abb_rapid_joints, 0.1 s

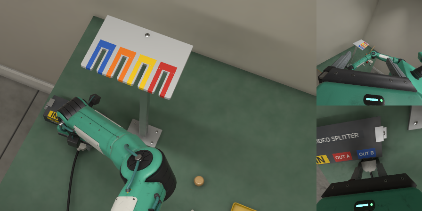R joints 73 0 -120 60 -90 56 62, 603 33 18, -1 -1 -100, 4 -100 1, 39. L joints 69 57 -4 102 -54 86 3, 472 333 793, 29 -93 -22, -90 -34 27, 110. Torso joints 800. Camera 126 -340 1503, 41 13 -90, 37 -93 4
T_ROB_R: MoveAbsJ [73.5,0.3,-120.3,60.2,-90.4,56.1,62.3], vmax, fine, tool0;
T_ROB_R: g_MoveTo 39.0;
T_ROB_L: MoveAbsJ [68.6,56.6,-3.6,101.8,-54.3,86.0,2.7], vmax, fine, tool0;
T_ROB_L: g_MoveTo 110.0;
Set_torso [800.3];

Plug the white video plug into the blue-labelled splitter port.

T_ROB_R: MoveAbsJ [73.5,0.3,-120.3,60.2,-90.4,56.1,62.4], vmax, fine, tool0;
T_ROB_R: g_MoveTo 29.1;
